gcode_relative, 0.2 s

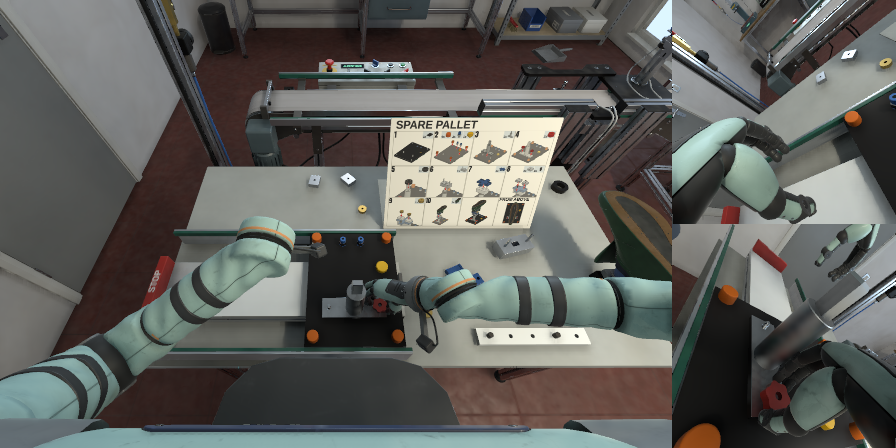R 295 -95 90, 0 6 -100, 57 82 6, 29, tips 13 18 105, 20 60 105, 5 60 105. L 371 119 190, 0 0 -100, -94 -35 0, 52, tips 12 -7 104, 17 -72 105, 3 -72 105. Base. Head 0 54. Camera 74 -1 717, 57 0 -82, 0 -100 0

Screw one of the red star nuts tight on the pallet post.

T1 G91 G1 X1.1 Y-1.0 Z-0.5 A0.1 B0.0 C0.3 S25.5
T1 M100 (thumb) 0.2 -2.9 0.2
T1 M100 (index) 0.0 -3.4 0.0
T1 M100 (middle) 0.0 -3.5 0.0
T2 G91 G1 X0.7 Y-0.3 Z-0.2 A0.0 B0.0 C0.0 S51.6
